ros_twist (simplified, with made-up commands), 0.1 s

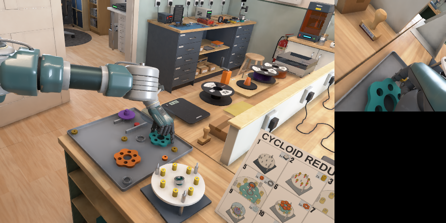R 601 -204 27, -5 -2 -100, 22 -98 0, 59, tips 15 -2 125, 15 99 126, 6 45 62, -10 43 56, -22 42 51. Base. Camera -46 -775 659, 65 56 -51, 70 -70 12

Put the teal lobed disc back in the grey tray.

twist: {linear: {x: -0.001, y: -0.001, z: -0.014}, angular: {x: 0.00, y: 0.00, z: 0.00}}
gripper: {position: 0.044}
thumb: {thumb_x: 0.000, thumb_y: 0.000, thumb_z: 0.000}
index: {index_x: 0.000, index_y: 0.000, index_z: 0.000}
middle: {middle_x: 0.000, middle_y: 0.000, middle_z: 0.000}
ring: {ring_x: 0.000, ring_y: 0.000, ring_z: 0.000}
little: {little_x: 0.000, little_y: 0.000, little_z: 0.000}
cmd_vel: {linear: {x: 0.000, y: 0.000}, angular: {z: 0.00}}
